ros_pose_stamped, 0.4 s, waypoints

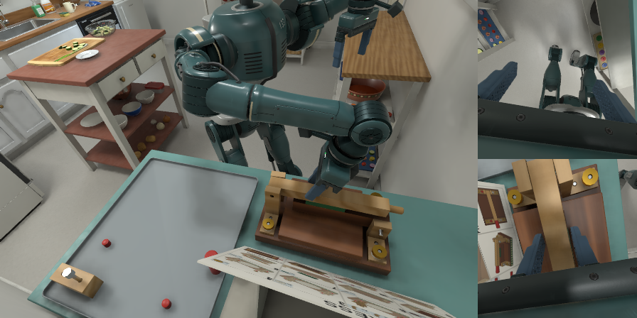R 519 -204 151, -27 -20 -94, -57 82 0, 39. L 313 163 287, 0 0 -100, 0 -100 0, 110. Base. Camera 729 -515 613, -61 36 -70, 58 81 -10
right_pose: {position: {x: 0.5186, y: -0.2041, z: 0.1507}, orientation: {x: 0.295, y: -0.940, z: 0.053, w: 0.162}}
right_gripper: {position: 0.0387}
left_pose: {position: {x: 0.3127, y: 0.1626, z: 0.2865}, orientation: {x: 1.000, y: 0.001, z: 0.000, w: 0.000}}
left_gripper: {position: 0.1100}
base: {forward: 0.0000, left: 0.0000, turn_left: 0.000}

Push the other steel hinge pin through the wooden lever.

right_pose: {position: {x: 0.5019, y: -0.2439, z: 0.1725}, orientation: {x: 0.265, y: -0.961, z: 0.026, w: 0.079}}
left_pose: {position: {x: 0.3127, y: 0.1630, z: 0.2865}, orientation: {x: 1.000, y: 0.001, z: 0.000, w: 0.000}}
base: {forward: 0.0001, left: 0.0001, turn_left: 0.000}
